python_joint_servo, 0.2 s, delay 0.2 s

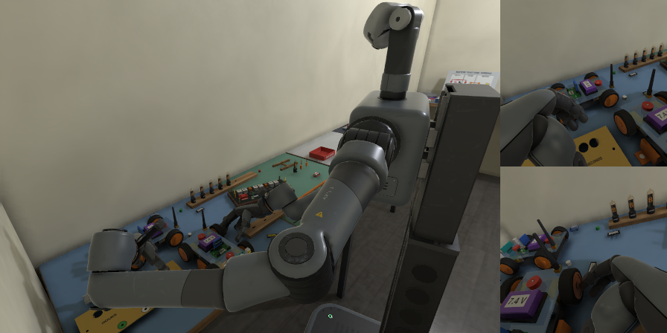R joints 15 7 -67 95 -24 -53 127, 450 202 38, 16 79 -59, 93 -32 -17, 67, tips 17 5 123, 27 88 125, 6 89 124, -13 40 67. L joints 3 72 -6 66 -60 69 138, 499 466 124, -14 -43 -89, -95 31 0, 68, tips 17 -4 124, 27 -89 124, 6 -88 124, -13 -40 66. Torso joints 680. Base. Camera 5 802 632, 47 -78 -42, -87 -50 -4
right.servo_j([0.263, 0.126, -1.170, 1.655, -0.418, -0.926, 2.210])
right.gripper.move(0.067)
right.move_thumb(0.017, 0.005, 0.123)
right.move_index(0.027, 0.088, 0.125)
right.move_middle(0.006, 0.089, 0.124)
right.move_ring(-0.013, 0.040, 0.067)
left.servo_j([0.047, 1.254, -0.108, 1.155, -1.050, 1.199, 2.409])
left.gripper.move(0.068)
left.move_thumb(0.017, -0.004, 0.124)
left.move_index(0.027, -0.089, 0.124)
left.move_middle(0.006, -0.088, 0.124)
left.move_ring(-0.013, -0.040, 0.066)
torso.move(0.680)
base.move(0.000, 0.000, 0.000)

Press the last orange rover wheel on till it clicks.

right.servo_j([0.299, 0.117, -1.179, 1.628, -0.366, -0.894, 2.189])
right.gripper.move(0.068)
right.move_thumb(0.017, 0.005, 0.124)
right.move_index(0.027, 0.090, 0.125)
right.move_ring(-0.013, 0.041, 0.067)
left.servo_j([0.071, 1.247, -0.121, 1.124, -1.051, 1.212, 2.398])
left.move_middle(0.006, -0.089, 0.124)
